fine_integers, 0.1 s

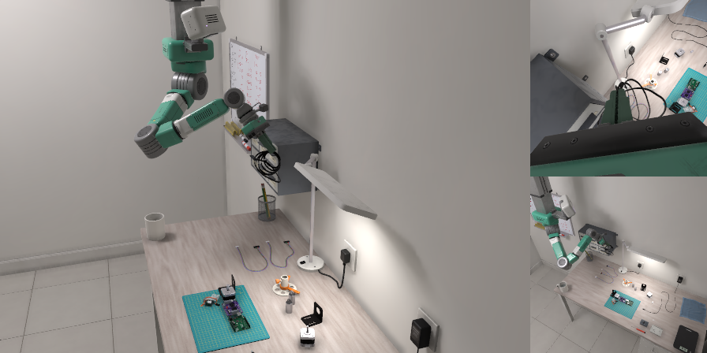R 458 192 448, 44 47 -77, 73 -68 0, 2. Base. Camera 2054 -397 1008, -88 31 -36, 33 94 0
45846,19248,44809,-24998,-10839,-9051,189,0,0,0

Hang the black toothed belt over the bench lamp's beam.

46995,22259,46545,-24922,-10930,-9041,316,14,-1,0
